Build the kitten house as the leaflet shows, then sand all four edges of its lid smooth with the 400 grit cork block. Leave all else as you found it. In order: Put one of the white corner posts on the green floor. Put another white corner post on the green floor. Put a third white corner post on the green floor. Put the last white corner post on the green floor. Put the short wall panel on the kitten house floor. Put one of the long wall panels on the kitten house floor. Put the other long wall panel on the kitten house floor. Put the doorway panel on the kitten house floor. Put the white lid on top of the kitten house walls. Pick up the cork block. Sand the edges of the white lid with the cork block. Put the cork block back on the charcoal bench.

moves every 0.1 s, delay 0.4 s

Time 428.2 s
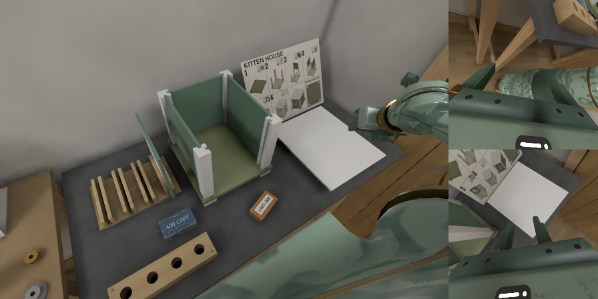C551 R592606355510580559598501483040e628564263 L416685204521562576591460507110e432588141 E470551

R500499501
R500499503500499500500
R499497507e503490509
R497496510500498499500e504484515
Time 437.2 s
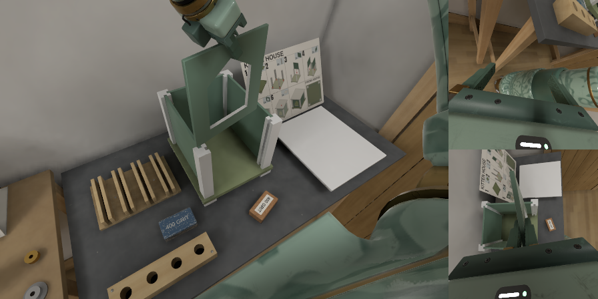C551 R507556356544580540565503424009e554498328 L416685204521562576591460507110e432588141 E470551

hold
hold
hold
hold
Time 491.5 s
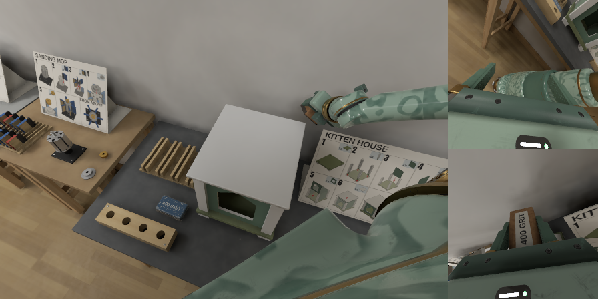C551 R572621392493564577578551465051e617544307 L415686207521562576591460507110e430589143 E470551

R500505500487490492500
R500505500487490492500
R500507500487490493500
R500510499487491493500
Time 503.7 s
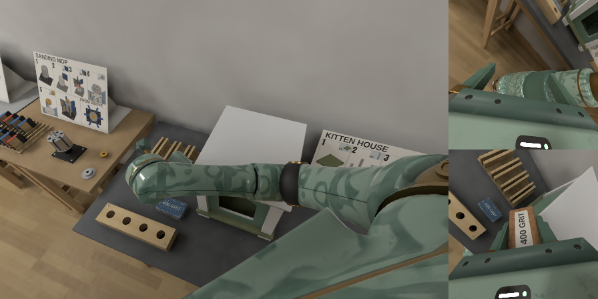C551 R471631337505580560563451561051e541599311 L415686207521562576591460507110e431589143 E470551

R524501553
R524501553
R524501553
R524501554
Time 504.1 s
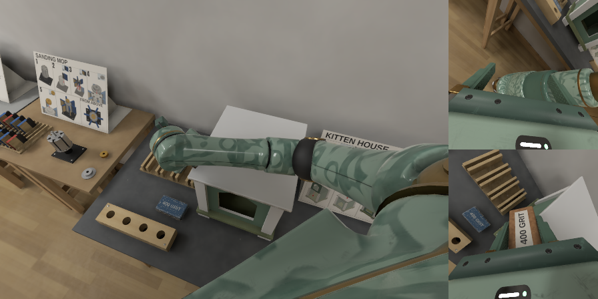C551 R478632355505580560563451561051e548593319 L415686207521562576591460507110e431589143 E470551

R524501553
R524501553
R524501553
R522501548
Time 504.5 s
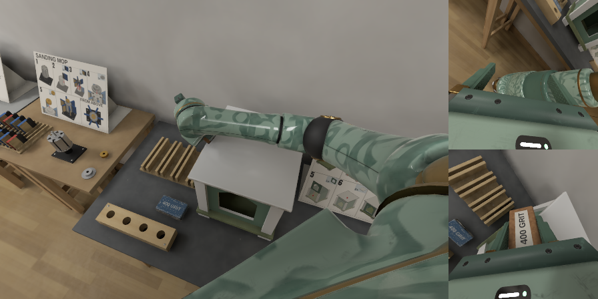C551 R486631378505580559563452561051e554585326 L415686207521562576591460507110e431589143 E470551

R518500537
R510500517
R501500494
R493501473
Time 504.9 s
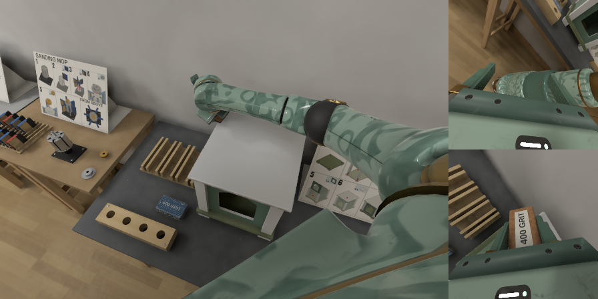C551 R494631401505581559563452561051e553578330 L415686207521562576591460507110e431589143 E470551

R487502457
R483502449
R482502447
R482503447
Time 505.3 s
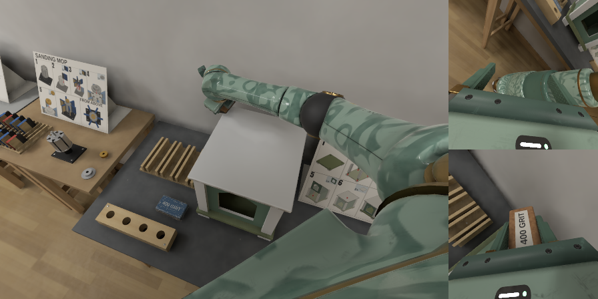C552 R497631408505580559563452561051e551576331 L415686206521562576591460507110e431589142 E470551

R482503447
R482502446
R482502446
R482502446
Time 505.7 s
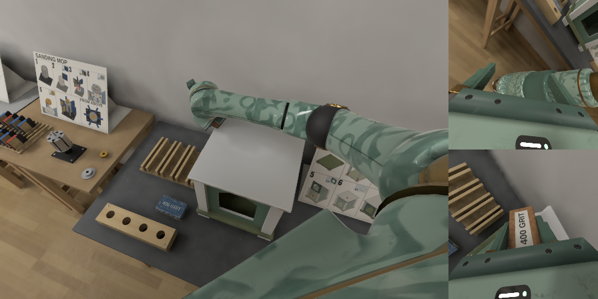C551 R490631388505580560563451560051e555582328 L415686207521562576591460507110e431589143 E470551

R482503446
R482503446
R482502446
R484502452
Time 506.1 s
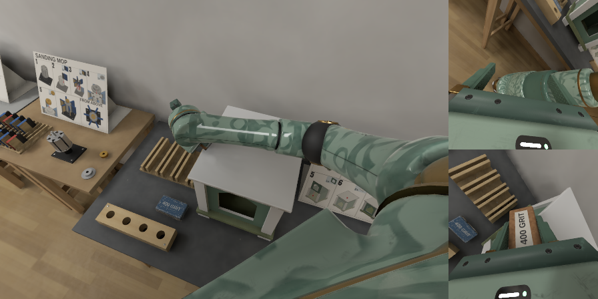C551 R481631363505580560563451560051e550590321 L415686206521562576591460507110e430589143 E470551

R487502462
R492502475
R498502488
hold
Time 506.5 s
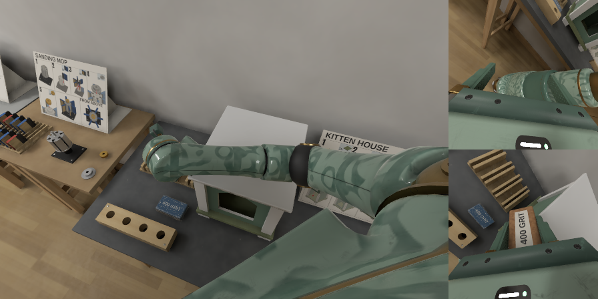C552 R474631343505580560563451560051e544597314 L415686206521562576591460507110e431589142 E470551

hold
R494494502504496501500
R487489504508492503500
R489488503511491505500
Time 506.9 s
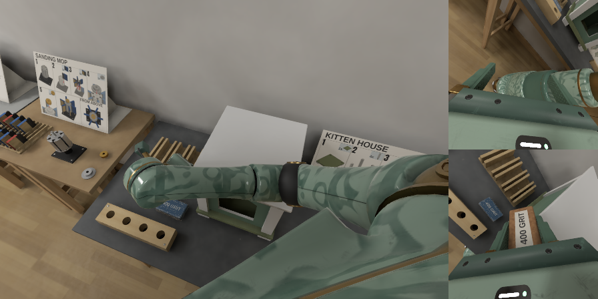C551 R470632333505580560563451560051e539601307 L415686207521562576591460507110e431589143 E470551

R496491500512490506500
R500492498512489506500
R502492497512489506500
R502492497512489506500
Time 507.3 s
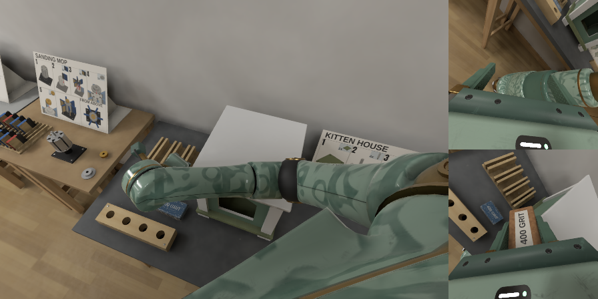C551 R467629333500576565561449561051e538599309 L415686207521562576591460507110e430589143 E470551

R501492497512489506500
R501494497512490505500
R502496496512490506500
R502498495512489506500
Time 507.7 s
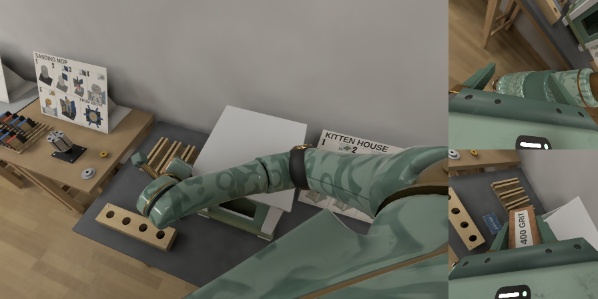C551 R466626333482562576556443560051e544596315 L415686207521562576591460507110e430589143 E470551

R501499495512489506500
R502502496512490505500
R502503496512490505500
R502503495513489506500
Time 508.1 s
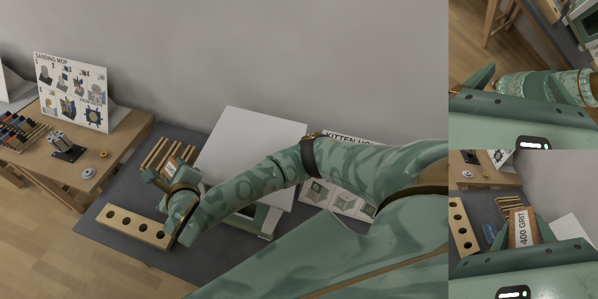C551 R467623331465545582552437557051e550592319 L415686207521562576591460507110e430589143 E470551

R502503495513489506500
R502504497512489505500
R503505500510490505500
R503506506509492504500
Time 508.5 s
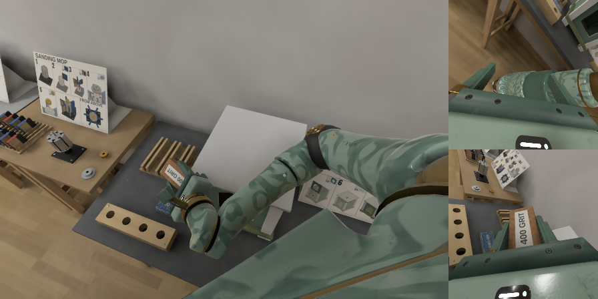C551 R467624329449526582549430553051e554589322 L415686207521562576591460507110e430589143 E470551

R503507509507494503500e499494504
Re498496503
R500501502
hold
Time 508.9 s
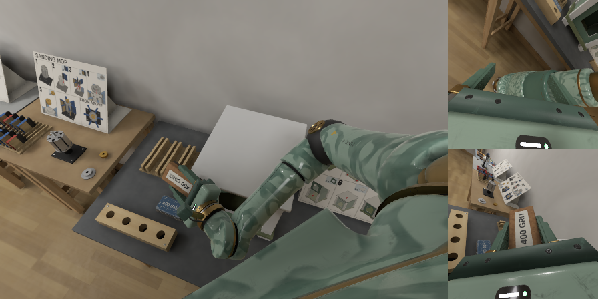C551 R468625328434507575547426548051e556587324 L415686207521562576591460507110e430589143 E470551

hold
hold
hold
hold
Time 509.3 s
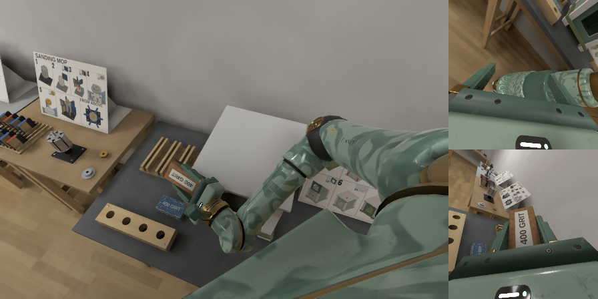C551 R469627330430500572546424545051e555585325 L415686206521562576591460507110e430589143 E470551

R501500499
hold
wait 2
R500500503
R500502508501502501500
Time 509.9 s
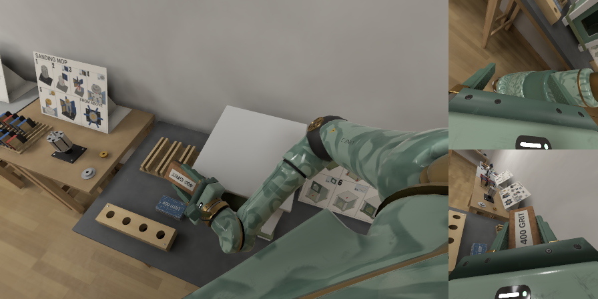C551 R469627330430500572546424545051e555586325 L415686207521562576591460507110e430589143 E470551

R500503510
R501503507
R507503503
R517502498
R531502491
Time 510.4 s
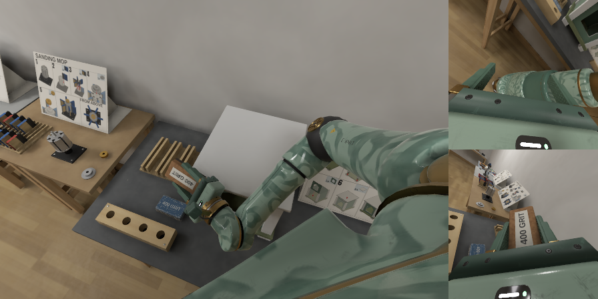C551 R469628332432499573548424544051e555586325 L415686207521562576591460507110e430589143 E470551

R545501486
R552501483
R554501483
R554501483
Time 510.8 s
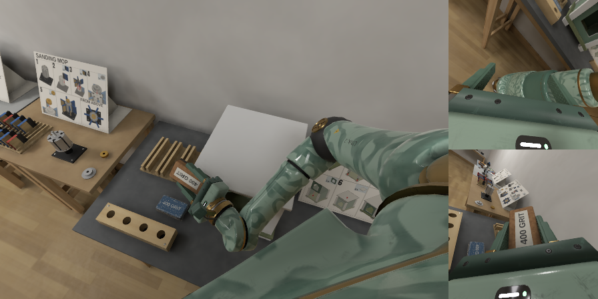C551 R476628331432500573548424544051e561586324 L415686207521562576591460507110e431589143 E470551

R553501483
R553501482
R553501482
R554501482
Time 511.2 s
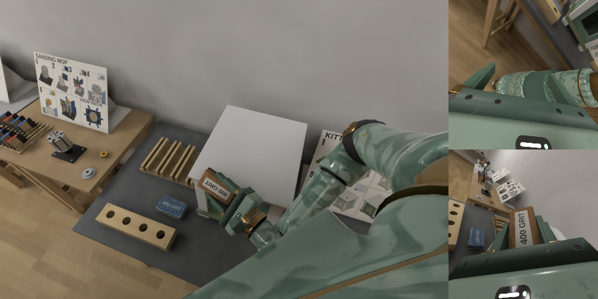C551 R494629324432500573548424544051e573585322 L415686207521562576591460507110e430589143 E470551

R553501482
R547501484
R537500488
hold
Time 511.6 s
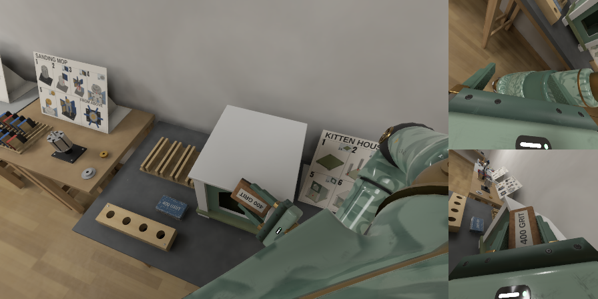C551 R517629316432500573547424544051e589582317 L415686207521562576591460507110e430589143 E470551

R494500504
R473501513
R458501519
R451501521
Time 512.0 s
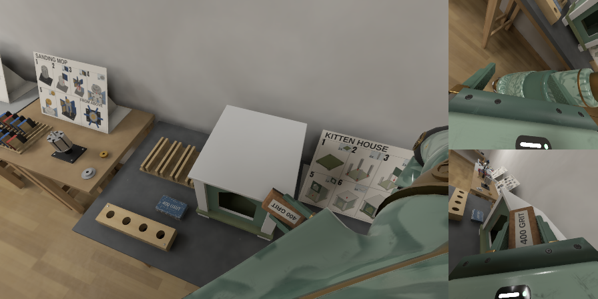C551 R534629309431499573548424544051e600578311 L414686207521562576591460507110e430589143 E470551

R449500522
R448501523
R448501523
R449501523
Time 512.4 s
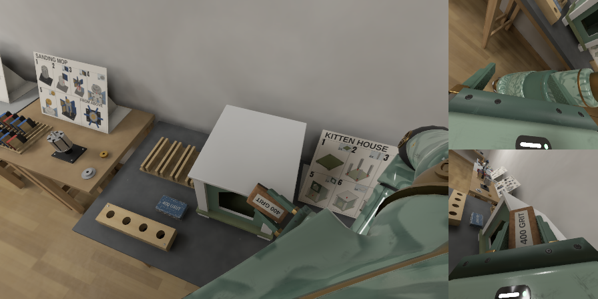C551 R519629315432499573548424544051e593582315 L415686207521562576591460507110e430589143 E470551

R449501523
R448501524
R448501524
R454501522
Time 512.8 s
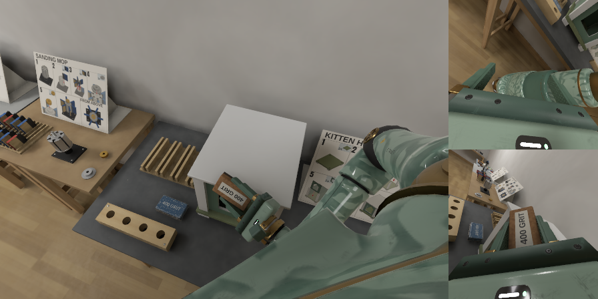C551 R497629324432499573548424543051e579586319 L415686207521562576591460507110e430589143 E470551

R464501518
R484501510
R507501502
R528501494
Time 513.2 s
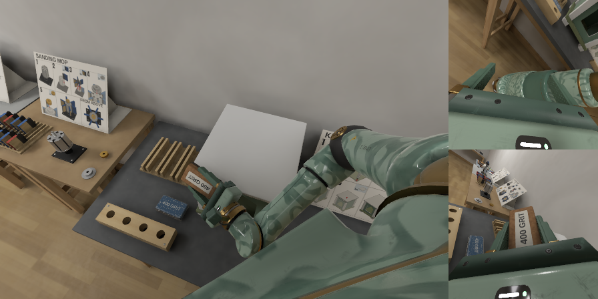C551 R477629331432499574548424543051e567588322 L415686207521562576591460507110e430589143 E470551

R545501487
R553501484
R554502483
R554502483
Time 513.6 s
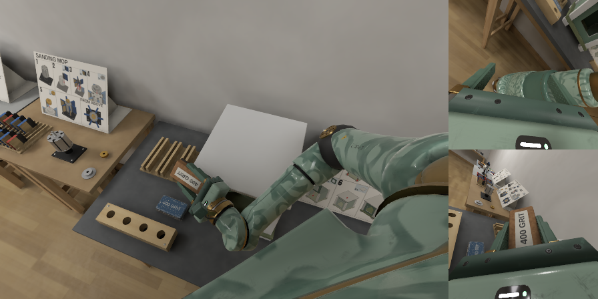C551 R476629331432500573548424544051e565588322 L415686207521562576591460507110e431589143 E470551

R554501483
R553501483
R553501483
R554501482
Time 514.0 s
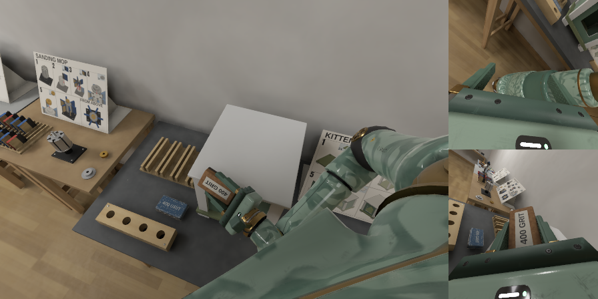C551 R498629323431500573547424544051e582586318 L415686207521562576591460507110e430589143 E470551

R554501482
R547501485
R536501489
R524501493
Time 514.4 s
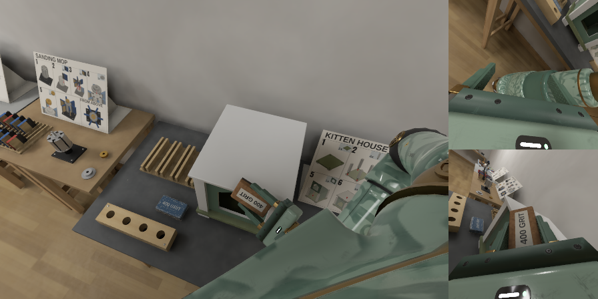C551 R517629316431499573548424544051e593582314 L415686207521562576591460507110e430589143 E470551

R511500498
hold
hold
R496493490499500500500
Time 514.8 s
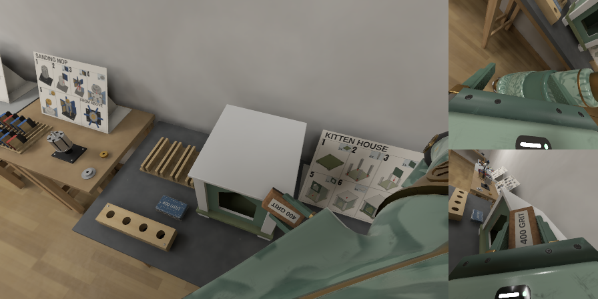C551 R535630310431499572548424544051e604577308 L415686207521562576591460507110e430589143 E470551

R490489479496499500500
R480497476491498502500
R470509479487496503500
R462517488484495504500
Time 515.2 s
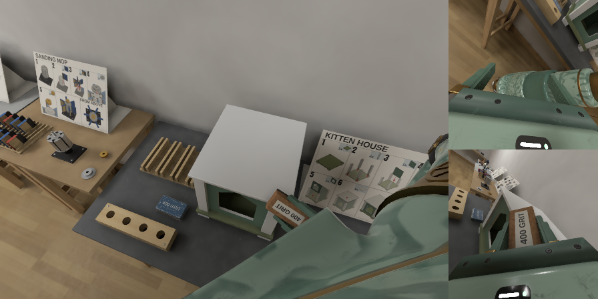C551 R535629308431500573548424545051e605577307 L415686207521562576591460507110e430589143 E470551

R459521497483494504500e476514512
R458523501483494503500e473512514
R459524501483494503500
R463528499483494503500
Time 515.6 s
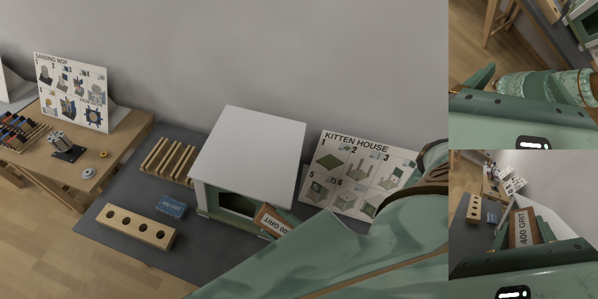C551 R524631299428510568548436560051e600583307 L415686207521562576591460507110e430589143 E470551

R471534498483495503500
R482542498483495503500
R492549499484495503500e481510501
R498552498485495502500e480512498
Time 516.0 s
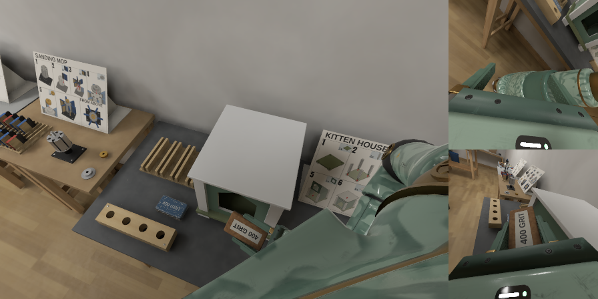C551 R508640299422520559545453576051e591587311 L415686206521562576591460507110e430589142 E470551

R500552497486495502500e481514495
R500552497486496502500e482516490
R500549498486496502500e486517485
R501543498489497501500e488516483
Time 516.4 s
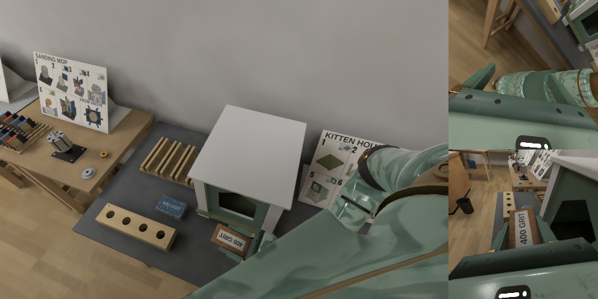C551 R500660299416529547540475588051e581592312 L415686206521562576591460507110e430589143 E470551

R502535499493498500500
R501530499496499500500
R500526499
R500524499
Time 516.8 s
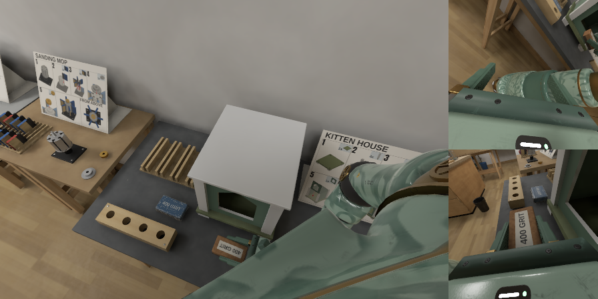C551 R500682298412534534535495594051e574600307 L415686207521562576591460507110e430589143 E470551

R501521500
R501512501
hold
R500500500
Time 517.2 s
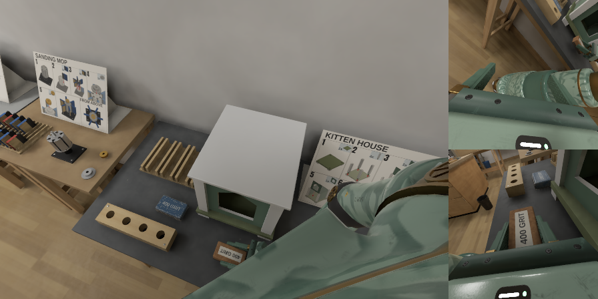C551 R500695297412535531533500594051e567607299 L415686207521562576591460507110e430589143 E470551

hold
hold
R500501499
R500503499
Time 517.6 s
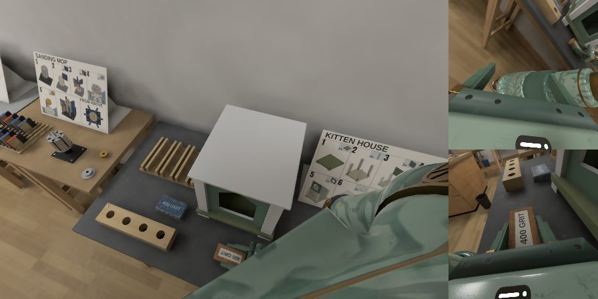C551 R500699298412536531533500594051e564610293 L415686207521562576591460507110e430589143 E470551

R500504500
R500504500500500499500
R500504500
R500499500
R500499500500500500500
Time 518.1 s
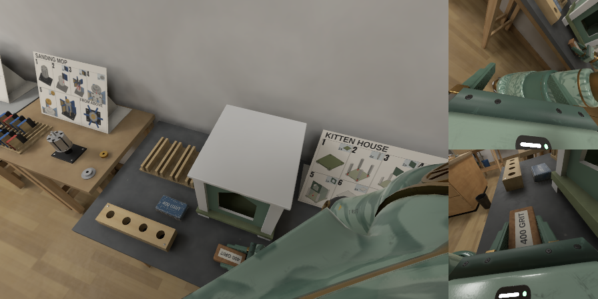C551 R500700297412536531533500594051e563610292 L415686207521562576591460507110e430589143 E470551

hold
hold
hold
hold
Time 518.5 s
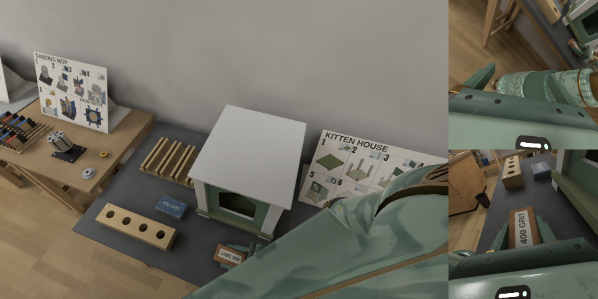C551 R500701297412536531533500594051e563611292 L415686207521562576591460507110e430589143 E470551

R500500500500500500524
hold
hold
hold
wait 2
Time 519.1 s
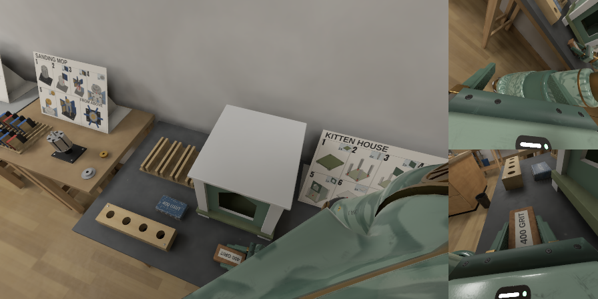C551 R500701297412536531533500594056e563611292 L415686207521562576591460507110e430589143 E470551

R500498500
R500488500
R500476501
R500468501
R499464500
R499459500
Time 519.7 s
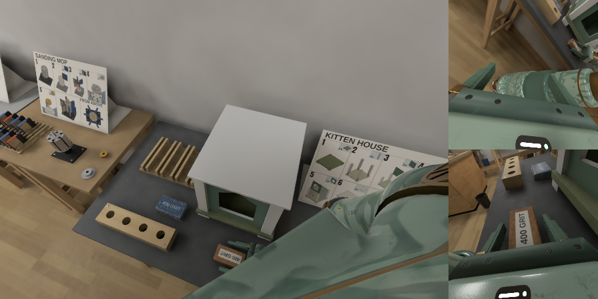C551 R500700297412536531533500594075e563611292 L415686207521562576591460507110e430589143 E470551

R499456500e521475525
R500461500e516478520
R500471501
R499485500
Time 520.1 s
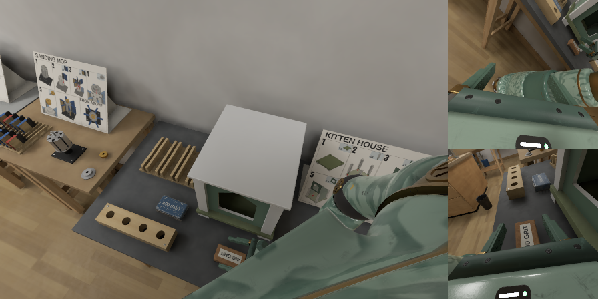C551 R500686297412537531533499594075e574600306 L415686206521562576591460507110e430589143 E470551

R499495499
hold
hold
hold
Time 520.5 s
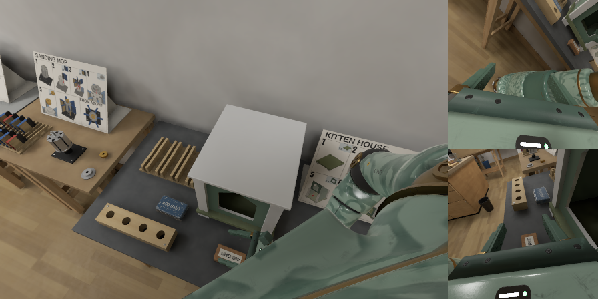C551 R500672298412537531533499594075e579594311 L415686207521562576591460507110e430589143 E470551

hold
hold
hold
hold
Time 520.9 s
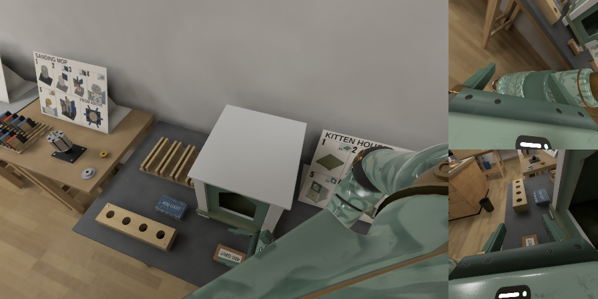C551 R500671297412536531533499594075e579594312 L415686207521562576591460507110e430589143 E470551

hold
hold
hold
hold
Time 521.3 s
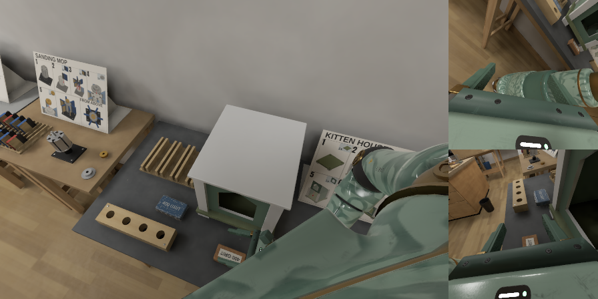C551 R500671297412536531533499594075e579594312 L415686207521562576591460507110e430589143 E470551

done
